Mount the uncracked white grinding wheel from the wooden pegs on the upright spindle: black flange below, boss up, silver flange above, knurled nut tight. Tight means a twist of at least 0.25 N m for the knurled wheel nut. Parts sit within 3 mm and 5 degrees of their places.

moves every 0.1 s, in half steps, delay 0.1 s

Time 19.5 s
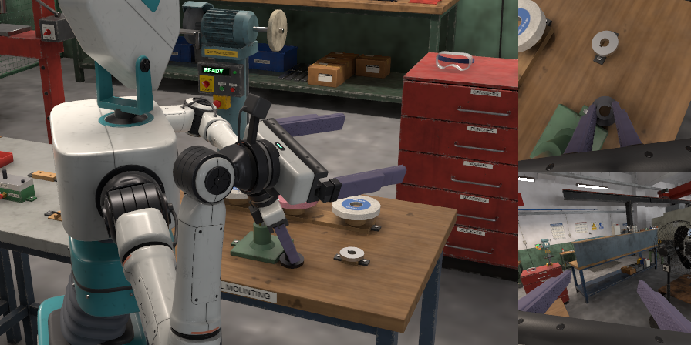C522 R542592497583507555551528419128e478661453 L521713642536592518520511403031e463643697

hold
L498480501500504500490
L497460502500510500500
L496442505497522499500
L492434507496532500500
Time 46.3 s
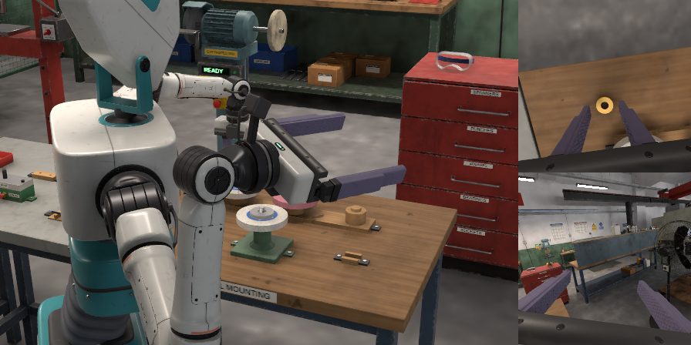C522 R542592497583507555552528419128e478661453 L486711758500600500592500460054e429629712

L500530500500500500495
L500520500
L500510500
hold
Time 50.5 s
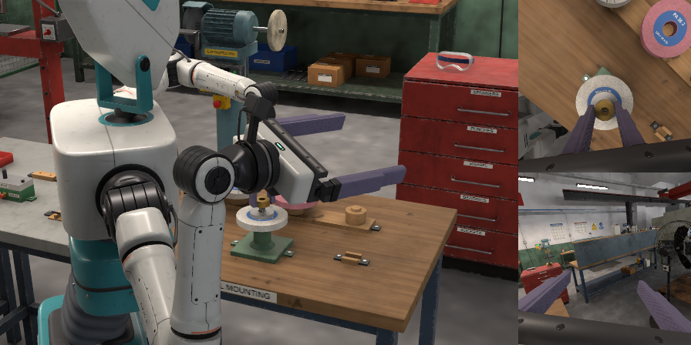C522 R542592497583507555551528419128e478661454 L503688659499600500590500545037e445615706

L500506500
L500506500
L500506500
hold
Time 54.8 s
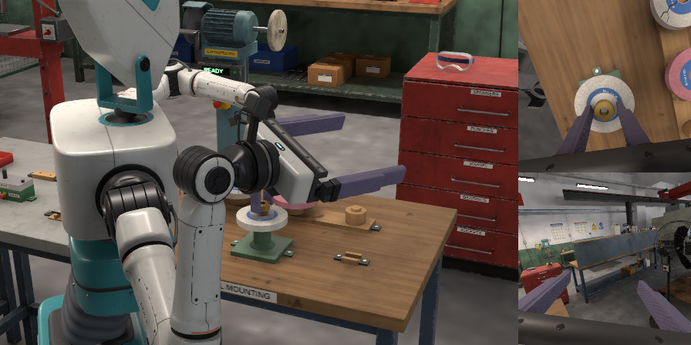C522 R542592497583507555552528419128e478661454 L503689660500600500553500585046e445622707

L499500498500474500500e498494501
L499500498500430500500
L500500500500402500500
L500500500500394500500e501492497
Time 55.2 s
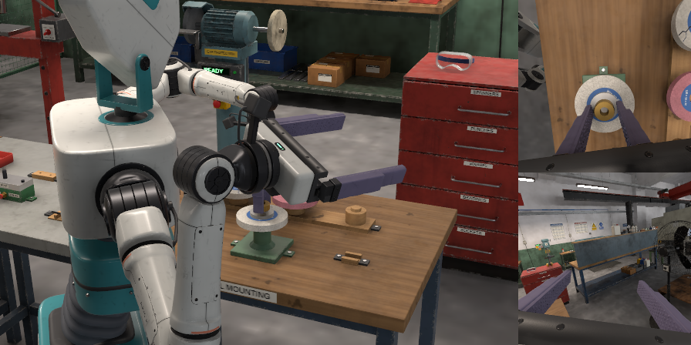C522 R542592497583507555552528419128e478661454 L503689659500600500510500599046e445621707

L500500500500394500500
L500500500500394500500
L500500500500392500500
L500500500500392500500
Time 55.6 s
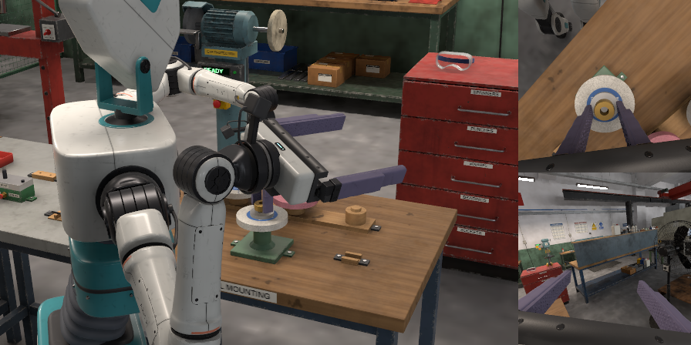C522 R542591497583507555552528419128e478661453 L503689659500600500434500575046e445620707

L500500500500392500500e500492500
L500500500500392500500
L500500500500394500500
L499502498500394500500
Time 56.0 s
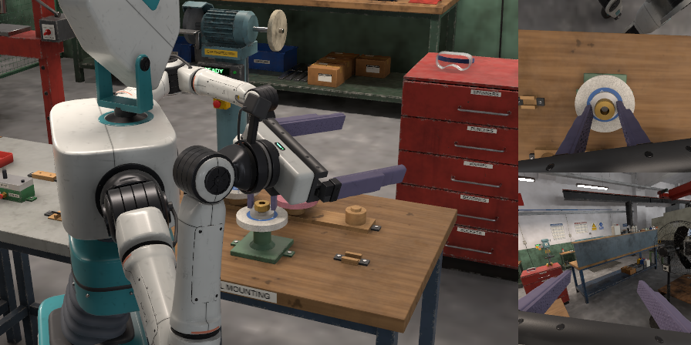C522 R542592497583507555551528419128e478661454 L503689659500600500400500503046e445619707

L500500500500392500500e498496501
L500500500500392500500
L500500500500392500500
L500500500500394500500e499492498
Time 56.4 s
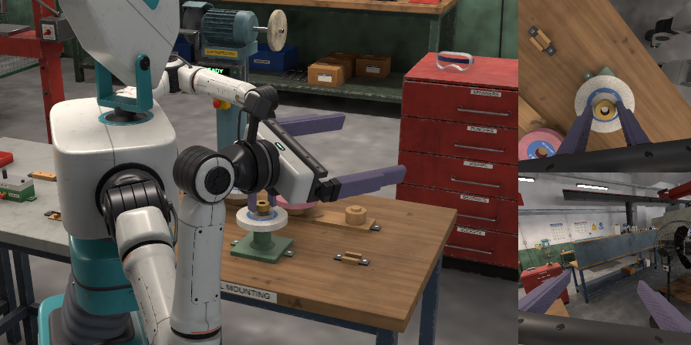C522 R542592497583507555551528419128e478661454 L503689659499600500430500429046e446619707

L500500500500394500500
L502498499501392497500
L500498500502392499500
L500500500500394500500e498496501
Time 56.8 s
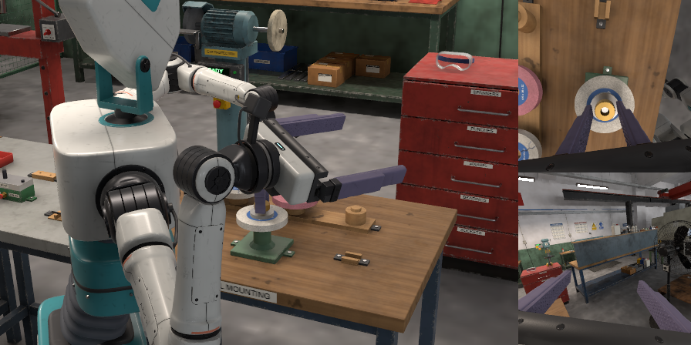C522 R542591497583507555552528419128e478661453 L503689659500600500504500400046e445618707

L500500500500394500500
L500500500500392500500
L500500500500392500500e501490497
L500500500500392500500
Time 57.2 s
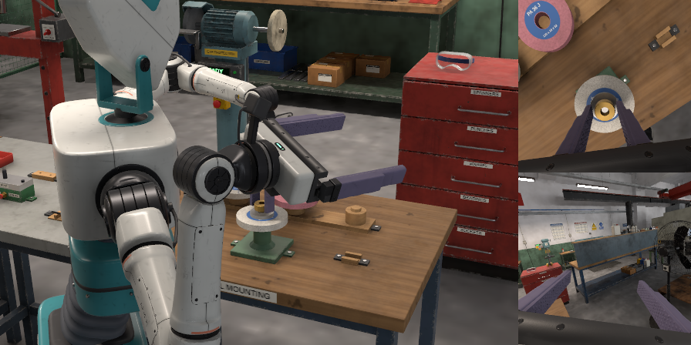C522 R542592497583507555551528419128e478661453 L503689659500600500576500435046e445617707

L500500500500392500500
L500500500500394500500
L500500500500394500500
L500500500500392500500e500494500
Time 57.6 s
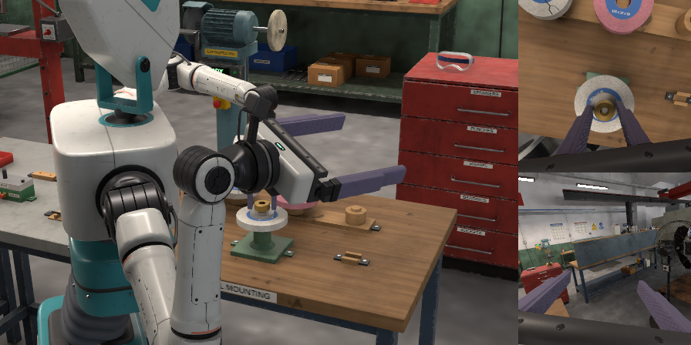C522 R542592497583507555551528419128e478661453 L503689659500600500599500512046e445616707

L500500500500416500500
L500500500500462500500
L499502498501492502500
hold
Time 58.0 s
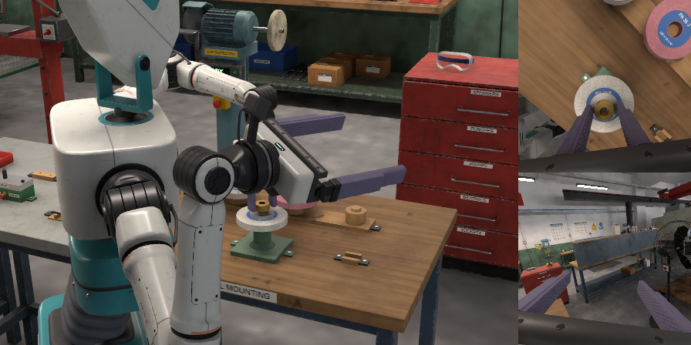C522 R542592497583507555552528419128e478661454 L503689659500600500588500548046e445615707

L500500500500500500479
hold
hold
hold
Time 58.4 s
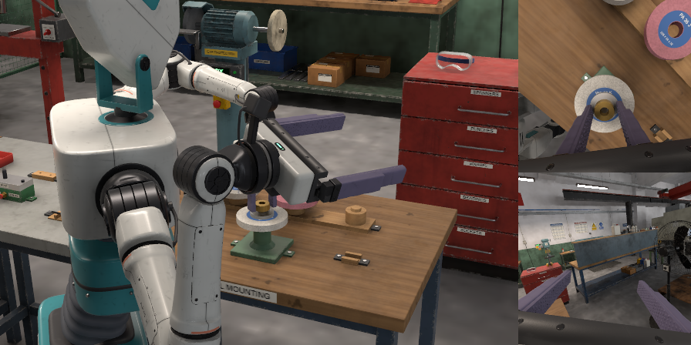C522 R542592497583507555552528419128e478661454 L503689659500600500588500548037e445616707

hold
hold
L500500500500524500500
L500500500500568500500
L500500500500598500500e498502501
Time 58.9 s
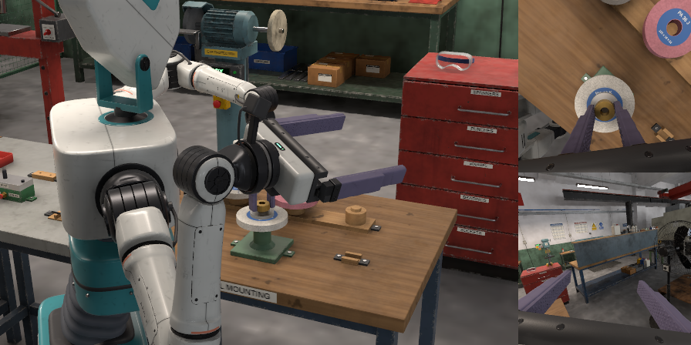C522 R542592497583507555551528419128e478661454 L503689659500600500594500534037e445616707

L500500500500608500500
L500500500500608500500
L500500500500608500500e500500500
L500500500500608500500
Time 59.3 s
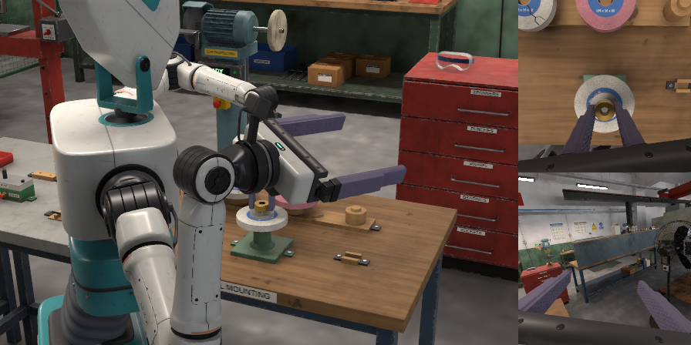C522 R542591497583507555551528419128e478661454 L503689659500600500590500455037e445617707

L500500500500608500500
L500500500500606500500
L500500500500606500500
L500500500500608500500e500502500
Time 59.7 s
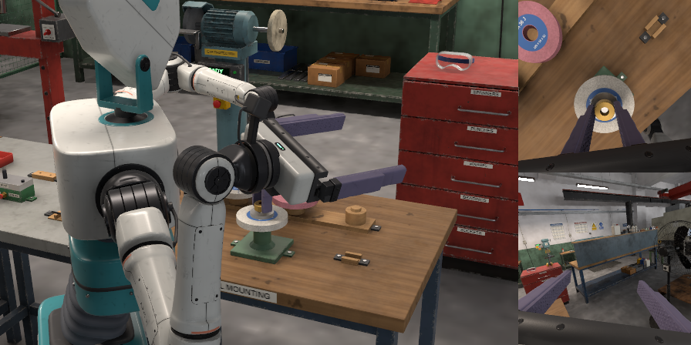C522 R542592497583507555552528419128e478661454 L503690659500600500529500404037e445618707

L500500500500608500500
L500500500500608500500
L501500502500608500500e500500500
L501500502500608500500
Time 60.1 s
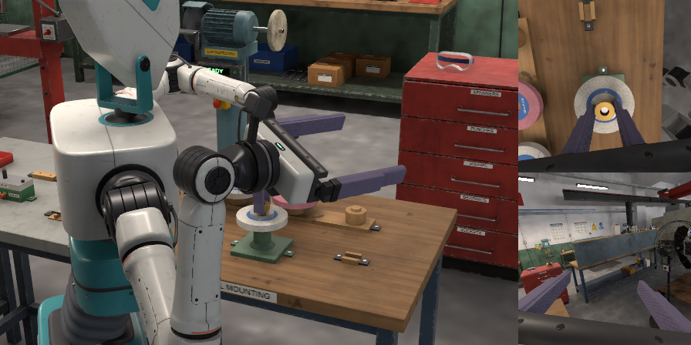C522 R542592497583507555551528419128e478661454 L503690659500600500449500414037e445619707

L501500502500608500500
L501500502500608500500
L501500502500606500500e500500500
L501500502500606500500
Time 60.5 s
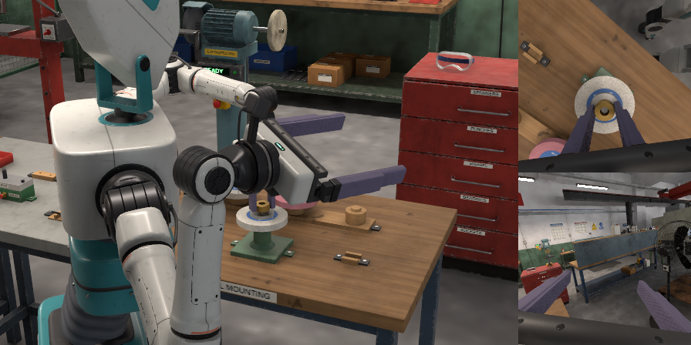C522 R542592497583507555552528419128e478661454 L503690659500600500402500480037e445619707

L501500502500608500500
L501500502500608500500
L501500502500608500500e502500499
L501500502500608500500
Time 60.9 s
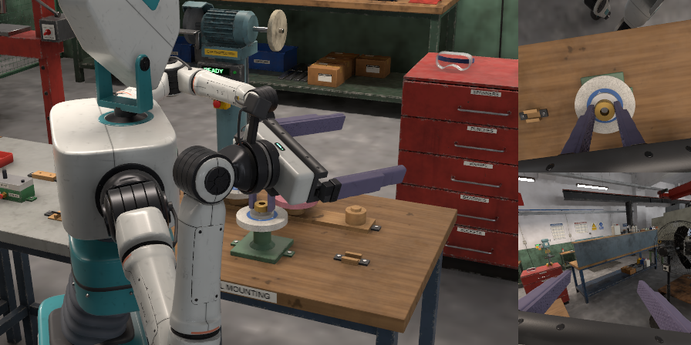C522 R542592497583507555552528419128e478661454 L503690659500600500418500558037e445620707

L501500502500606500500
L501500502500606500500
L501500502500608500500e498500501
L501500502500608500500
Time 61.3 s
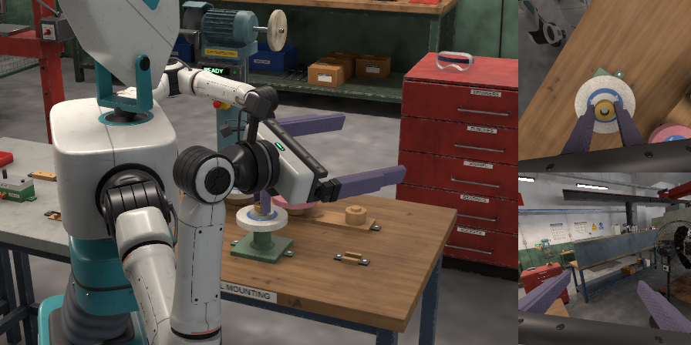C522 R542592497583507555551528419128e478661454 L503690659500600500487500599037e445621707

L501500502500608500500
L501500502500584500500
L501500502500540500500e498496501
hold
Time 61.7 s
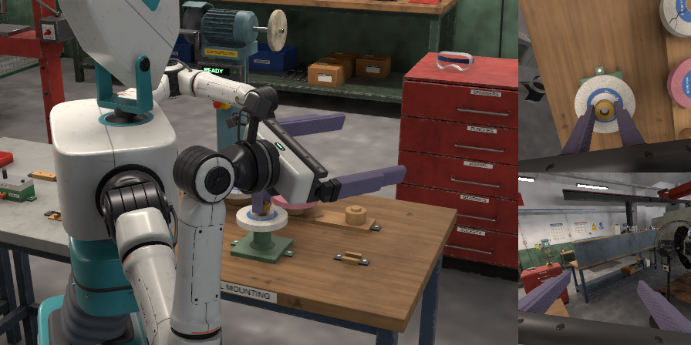C522 R542591497583507555552528419128e478661454 L503690659499600500552500585037e445621707

hold
hold
L501500502500498500510
L501500502500498500509
hold
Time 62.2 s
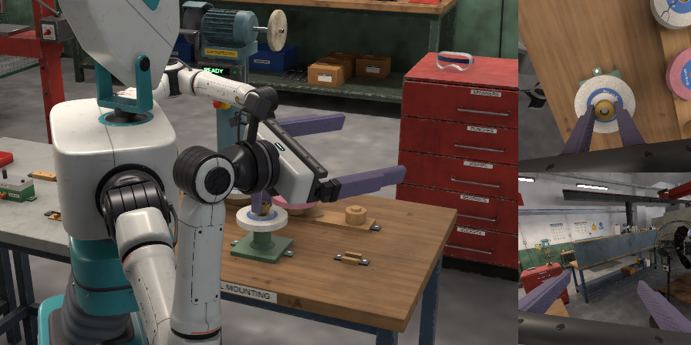C522 R542592497583507555552528419128e478661454 L503690659499600500553500585038e445621707

L500500500
L499500498500476500500
L499500498500432500500
L500500500500402500500
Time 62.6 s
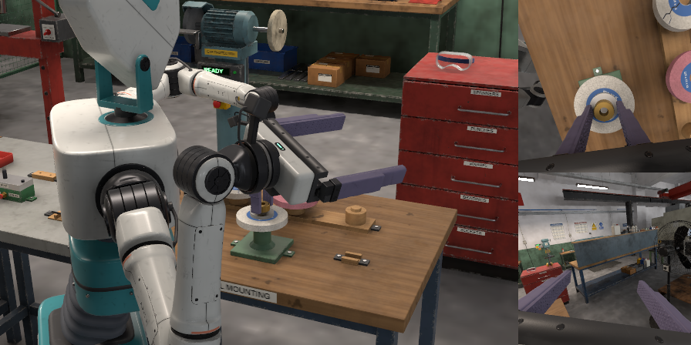C522 R542592497583507555551528419128e478661454 L503690659500600500540500592046e445621707

L500500500500394500500e499490498
L500500500500392500500
L500500500500392500500
L500500500500392500500
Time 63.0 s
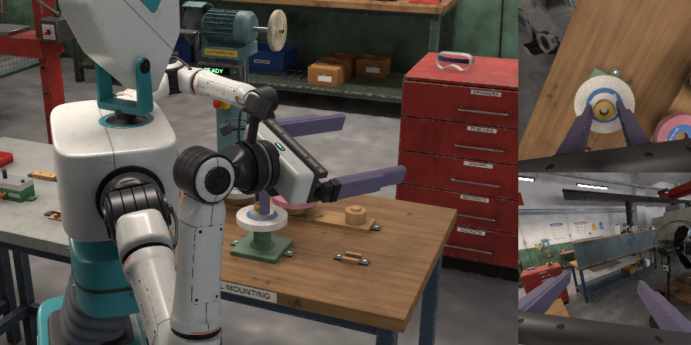C522 R542592497583507555551528419128e478661453 L503690659500600500461500592046e445620707

L500500500500392500500
L500500500500394500500
L500500500500394500500e500492500
L500500500500392500500
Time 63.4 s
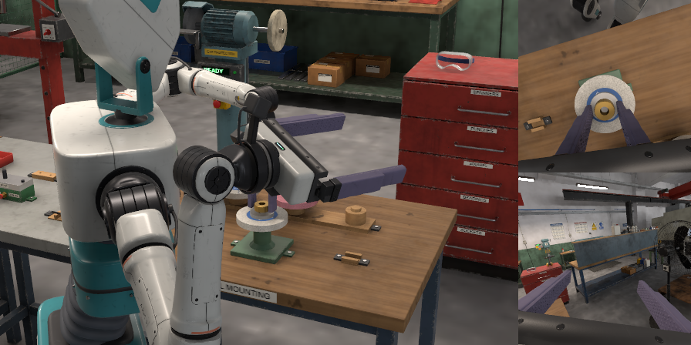C522 R542592497583507555552528419128e478661453 L503690659500600500406500534046e445620707

L500500500500392500500
L499502498500394500500
L500500500500394500500e501492497
L500500500500392500500
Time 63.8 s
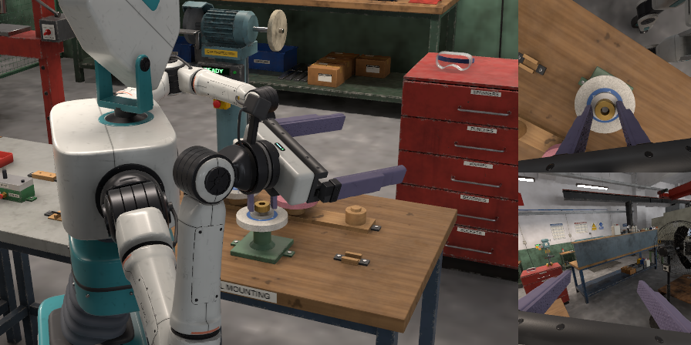C522 R542592497583507555551528419128e478661453 L503690659499600500411500454046e445619707

L500498500500392500500
L500500500500392500500
L500500500502392499500
L500500500502394499500e500494500
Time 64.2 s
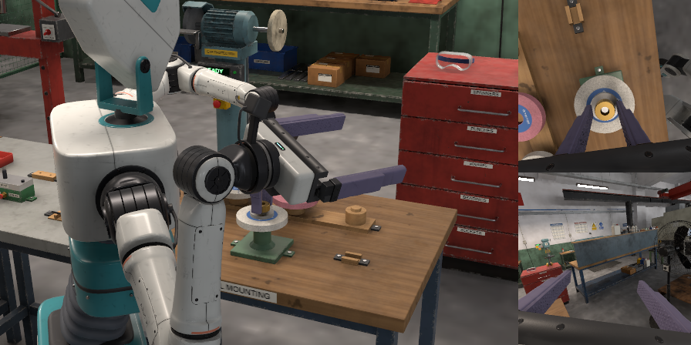C522 R542591497583507555552528419128e478661453 L503690659499600500474500404046e445619707

L500500500500394500500
L500500500500392500500
L500500500500392500500e501490497
L500500500500394500500
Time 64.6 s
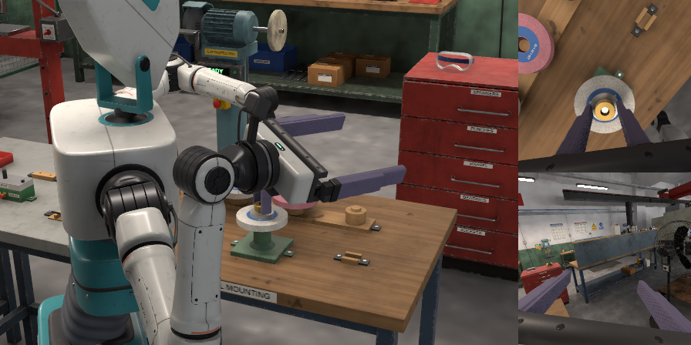C522 R542592497583507555551528419128e478661454 L503690659499600500553500415046e445617707

L500500500500394500500
L500500500500392500500
L500500500502392499500
L500500500500392500500e501490497
